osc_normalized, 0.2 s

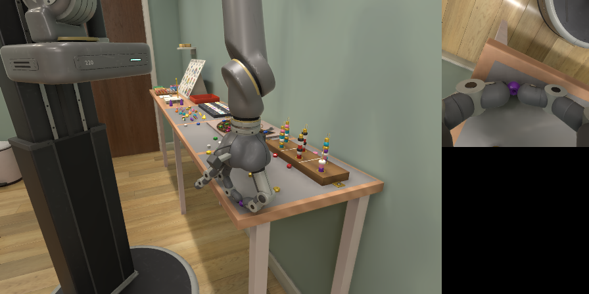R 474 73 808, -5 2 -100, -97 25 5, 7, tips 0 -18 158, 30 119 162, 0 12 160, -30 124 157. Base. Camera 693 -368 1138, -49 79 -36, 86 51 -3

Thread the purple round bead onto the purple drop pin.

[0.011, 0.010, 0.031, 0.000, 0.000, 0.000, 1.00, 0.000, 0.010, 0.003, 0.000, -0.026, 0.020, 0.000, -0.007, -0.003, 0.000, -0.021, 0.015, 0.000, 0.000, 0.000]
